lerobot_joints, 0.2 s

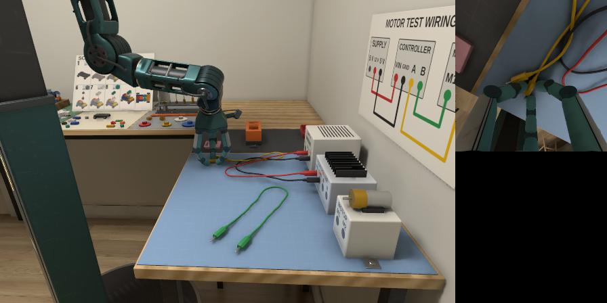R joints 56 -1 83 38 -94 73, 283 -184 16, -1 0 -100, -64 -77 1, 20, tips 0 -17 152, 15 9 152, -18 10 153. Torso joints 826. Base. Camera -210 -781 364, 63 68 -39, 72 -69 -3
{"j1.pos": 56.1, "j2.pos": -0.6, "j3.pos": 82.8, "j4.pos": 37.9, "j5.pos": -94.1, "j6.pos": 72.7, "grip.pos": 14, "thumb_x.pos": 0.0, "thumb_y.pos": -17.3, "thumb_z.pos": 152.5, "index_x.pos": 14.9, "index_y.pos": 8.6, "index_z.pos": 152.5, "middle_x.pos": -18.0, "middle_y.pos": 10.4, "middle_z.pos": 152.8, "t1.pos": 826.0, "forward.pos": 0.0, "left.pos": 0.0, "turn_left.pos": 0.0}

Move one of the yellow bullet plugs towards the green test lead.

{"j1.pos": 56.0, "j2.pos": -0.5, "j3.pos": 82.1, "j4.pos": 37.9, "j5.pos": -93.6, "j6.pos": 72.4, "grip.pos": 10, "thumb_x.pos": 0.0, "thumb_y.pos": -18.2, "thumb_z.pos": 152.4, "index_x.pos": 13.4, "index_y.pos": 7.6, "index_z.pos": 152.5, "middle_x.pos": -13.2, "middle_y.pos": 7.5, "middle_z.pos": 152.8, "t1.pos": 825.7, "forward.pos": 0.0, "left.pos": 0.0, "turn_left.pos": 0.0}
